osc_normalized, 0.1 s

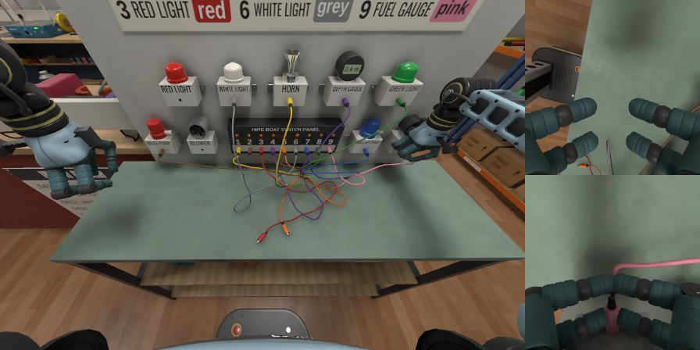R 558 -482 104, 4 0 -100, 2 100 0, 0, tips 19 -4 108, 19 6 108, -19 10 108, -19 -11 108. L 362 327 221, 0 0 -100, 96 27 0, 25, tips 19 21 109, 19 -21 109, -19 -21 109, -19 21 109. Base. Head 0 48. Camera 130 0 503, 67 0 -74, 0 -100 0

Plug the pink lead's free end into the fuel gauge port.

[0.002, 0.000, 0.001, 0.000, 0.000, 0.000, 1.00, 0.000, -0.007, 0.002, 0.000, 0.005, 0.008, 0.000, 0.005, 0.006, 0.000, 0.000, 0.000, -0.004, -0.031, -0.011, 0.001, 0.001, -0.035, 0.54, 0.000, 0.000, 0.000, 0.000, 0.000, 0.000, 0.000, 0.000, 0.000, 0.000, 0.000, 0.000, 0.000, 0.000, 0.000, 0.000, 0.000]
